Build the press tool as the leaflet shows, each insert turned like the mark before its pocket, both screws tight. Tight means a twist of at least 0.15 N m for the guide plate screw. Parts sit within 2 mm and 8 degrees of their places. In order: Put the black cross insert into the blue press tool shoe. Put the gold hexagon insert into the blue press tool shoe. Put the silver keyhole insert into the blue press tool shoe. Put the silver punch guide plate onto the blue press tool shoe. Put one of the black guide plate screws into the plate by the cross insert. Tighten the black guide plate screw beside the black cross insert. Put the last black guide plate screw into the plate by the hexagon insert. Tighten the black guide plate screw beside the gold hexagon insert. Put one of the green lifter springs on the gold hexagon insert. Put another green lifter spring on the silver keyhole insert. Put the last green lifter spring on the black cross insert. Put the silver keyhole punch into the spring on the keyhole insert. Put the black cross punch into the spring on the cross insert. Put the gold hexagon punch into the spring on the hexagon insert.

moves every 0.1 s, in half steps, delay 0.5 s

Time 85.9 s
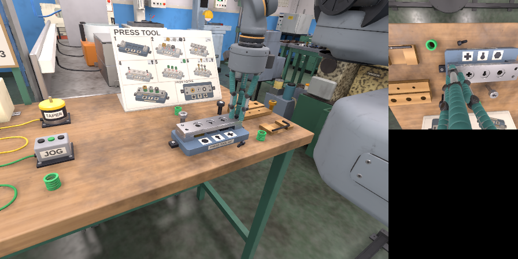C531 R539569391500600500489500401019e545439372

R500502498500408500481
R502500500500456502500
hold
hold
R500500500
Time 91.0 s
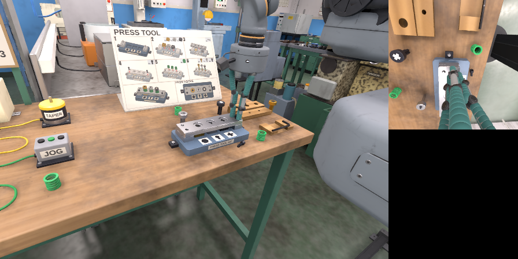C531 R539569391500600500597500475012e546439375

R500500500500618500500e500500496
R500500500500618500500
R500500500500618500500
R500500500500612500500
R500500500500570500500
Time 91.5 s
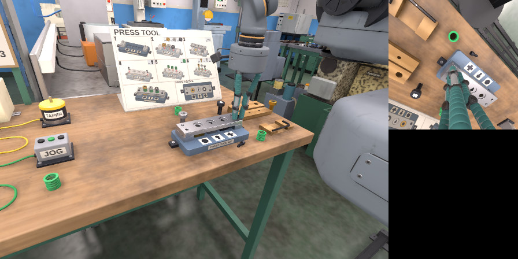C531 R539569391500600500528500404012e545439372

hold
hold
R500500500500500500500
hold
R500500500500500500510
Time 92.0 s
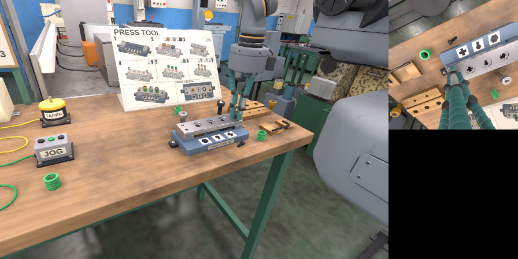C531 R539569391500600500428500431012e544440370

R500500500500500500507
hold
hold
R500500500500492500500
R500500500500450500500
R500500500500406500500
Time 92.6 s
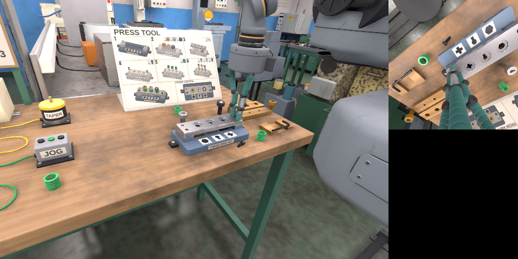C531 R539569391500600500420500439015e544440370

R500500502500386500500
R500500500500382500500
R500500498500382500500
R500500500500382500500
R500500500500382500500
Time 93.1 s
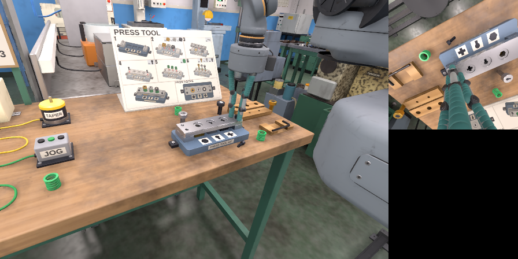C531 R539569391500600500439500421019e544440370

R496500498500382502500
R496502498500382500500
R500500500500390500481
R502500502500430500500
hold
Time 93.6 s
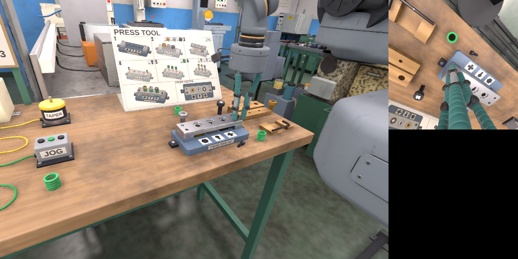C531 R540569391500600500554500416019e545439373

hold
R500500500
hold
hold
hold
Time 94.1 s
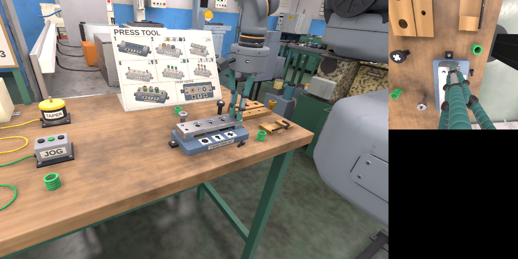C531 R539569391500600501597500475013e546439375

R500500500498550500500
R500500500498598500500
R500500500500616500500
R500500500502618500500
R500500500500618500500
R500500500500618500500
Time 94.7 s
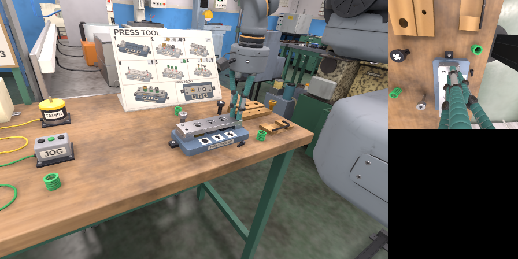C531 R539569391500600500597500474012e546439375

R500500500500618500500
R500500500500618500500
R500500500500618500500
R500500500500610500500
R500500500500568500500
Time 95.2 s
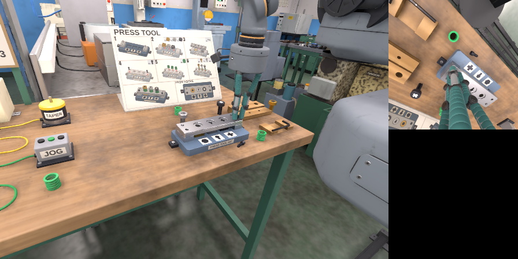C531 R539569391500600500517500401012e545439372

hold
hold
R500500500500500500500
hold
hold
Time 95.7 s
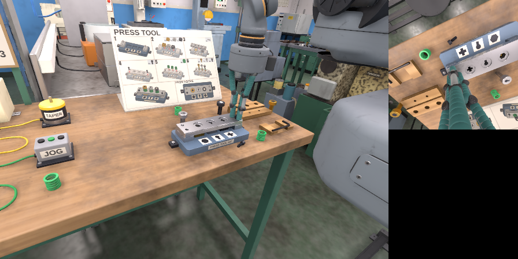C531 R539569391500600500427500431012e544440370

R500500500500500500510
R500500500500500500507
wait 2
R502500500500492500500
R500500500500450500500
R500500500500406500500
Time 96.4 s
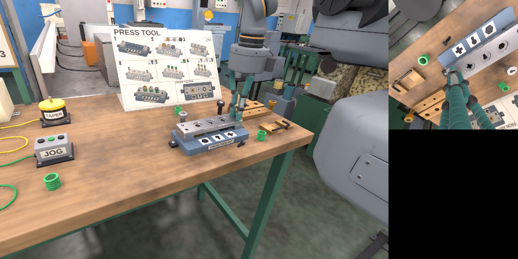C531 R539569391500600500420500439013e544440370

R500500500500384500500
R500498500500382500500
R500498500500382500500
R500500502500382500500
R500500500500380500500
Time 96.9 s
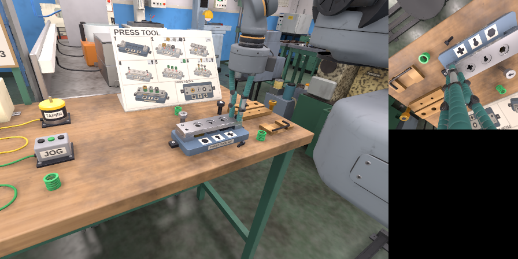C531 R539569391500600500438500421019e544440371

R496500498500382500500
R494502499500380500500
R498502500500390500481
R502500500498432500500
R502500500498478500500
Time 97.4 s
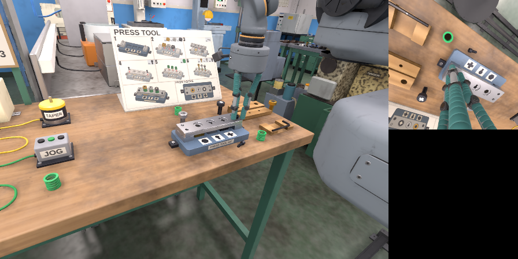C531 R540569391500600500533500406019e545439373

hold
hold
hold
R500500500500500500500
hold
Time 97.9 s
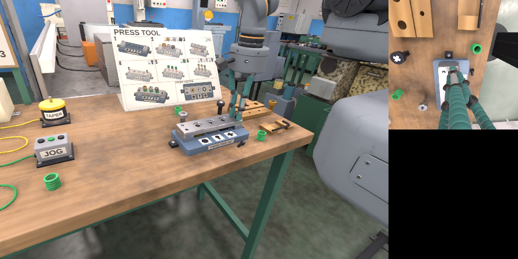C531 R539569391500600500597500475013e546439375

hold
R500500500500550500500
R500500500500600500500
R500500500500618500500
R500500500500616500500
R500500500500618500500
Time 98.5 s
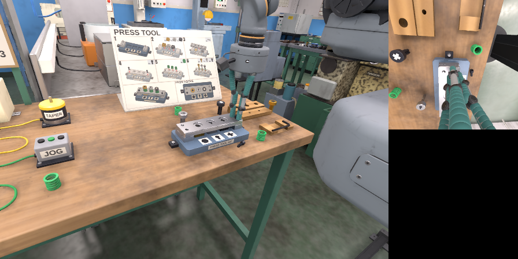C531 R539569391500600500597500475012e546439375

R500500500500618500500
R500500500500618500500
R500500500500618500500
R500500500500618500500
R500500500500610500500
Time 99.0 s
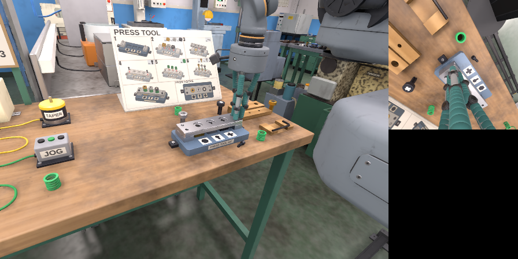C531 R539569391500600500538500408012e545439373

R500500500500568500500
R500500500500522500500
hold
hold
R500500500500500500510
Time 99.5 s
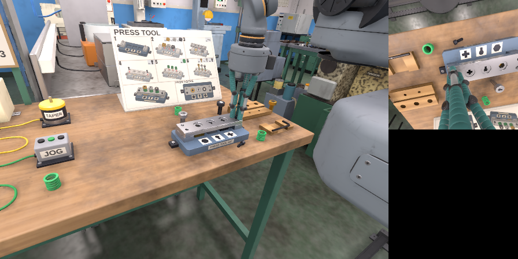C531 R539569391500600500434500425012e544440370

R500500500500500500507
hold
hold
R500500500500492500500
R500500500500450500500
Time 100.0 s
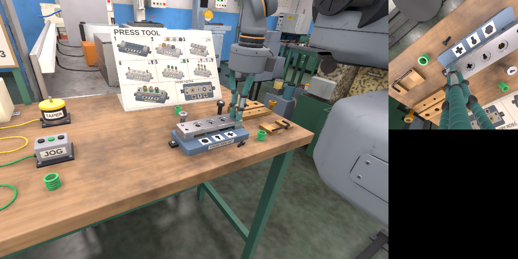C531 R539569391500600500420500439012e544440369

R500500500500406500500
R500500500500386500500
R500500500500382500500
R500498500500382500500
R500498500500382500500
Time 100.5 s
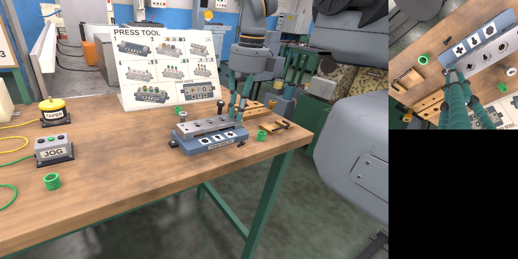C531 R539569391500600500425500434019e544440369

R500500500500382500500
R496502498500380500500
R496502498500382500500
R498502498500390500481
R502500500500432500500
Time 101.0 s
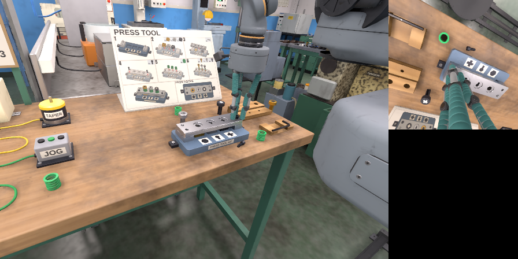C531 R539569391500600500532500405019e545439372

R502500500500476500500
R500500500
R500500500
hold
hold
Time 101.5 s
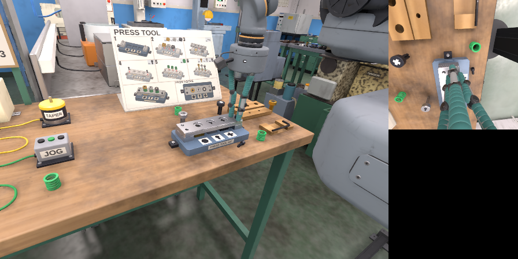C531 R539569391500600500596500471017e546439374

hold
R500500500500550502500
R500500500500600502500
R500500500500616500500
R500500500500618500500e498500498
R500500500500618500500
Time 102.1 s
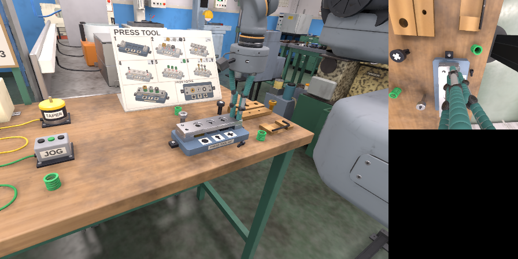C531 R539569391500600500597500475012e546439374

R500500500498616500500
R500500500500618500500
R500500500500618500500
R500500500500618500500
R500500500500608500500
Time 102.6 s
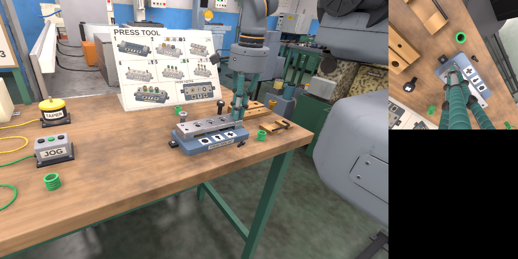C531 R539569391500600500538500407012e545439373

R500500500500566500500
R500500500500524500500
hold
hold
R500500500500500500510
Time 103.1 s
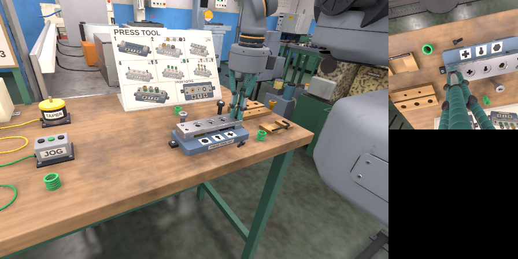C531 R539569391500600500434500425012e544440370

R500500500500500500507
hold
hold
R500500500500492500500
R500500500500450500500
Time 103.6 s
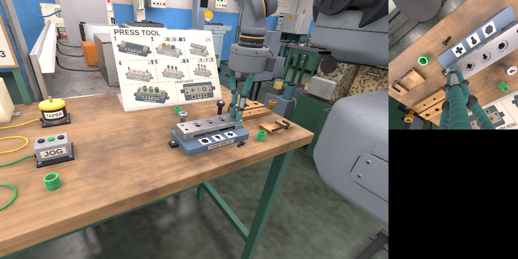C531 R539569391500600500420500439012e544440370

R500500500500406500500
R500500500500386500500
R500500500500382500500
R500498500500382500500
R500498502500382500500
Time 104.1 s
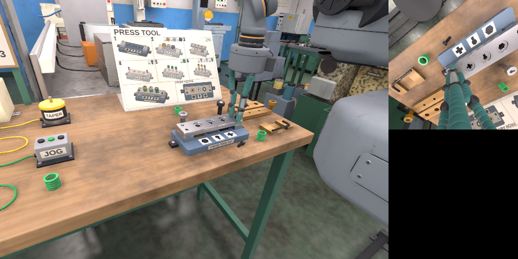C531 R539569391500600500425500434019e544440371

R500500500500382500500
R496502498500382500500
R496502498500382500500
R498502496500388500481
R502500498498432500500
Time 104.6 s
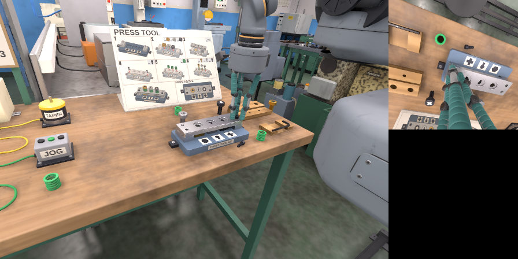C531 R539569391500600500512500401019e545439372

R502500502498478500500
hold
R500500500
hold
hold
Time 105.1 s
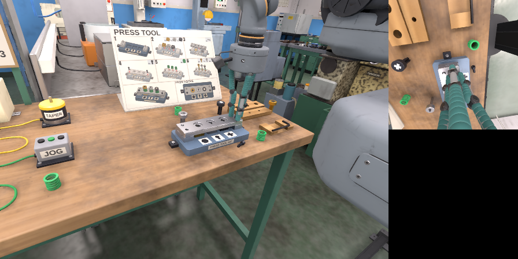C531 R539569391500600501594500465019e546439374

hold
R500500500500550500500
R500500500500598500500
R500500500500616500500
R500500500500618500500
R500500500500618500500
